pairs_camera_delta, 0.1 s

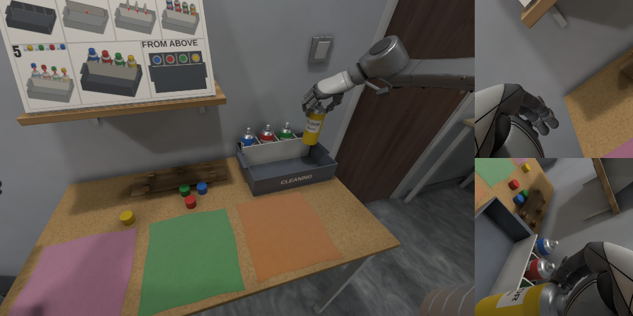R 287 -168 688, -1 43 90, -100 1 -1, 48, tips 13 19 134, 26 84 136, 7 82 136, -12 76 131. L -496 92 365, -13 82 56, 40 56 -72, 69, tips 12 -8 134, 25 -93 135, 6 -93 135, -11 -94 131. Base. Head -15 38. Camera 547, 0 -79 -62

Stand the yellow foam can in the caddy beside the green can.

R: position x=+0 y=-9 z=+10 rotation rx=-0.1 ry=-0.1 rz=+0.0 grip=-15 thumb thumb_x=+1 thumb_y=+37 thumb_z=-11 index index_x=-3 index_y=-26 index_z=-6 middle middle_x=+0 middle_y=-13 middle_z=-3 | L: position x=+0 y=+0 z=+0 rotation rx=+0.0 ry=+0.1 rz=-0.1 grip=+1 thumb thumb_x=+0 thumb_y=+0 thumb_z=+0 index index_x=+0 index_y=+0 index_z=+0 middle middle_x=+0 middle_y=+0 middle_z=+0 ring ring_x=+0 ring_y=+0 ring_z=+0 | base forward=+0 left=+0 turn_left=+0.0
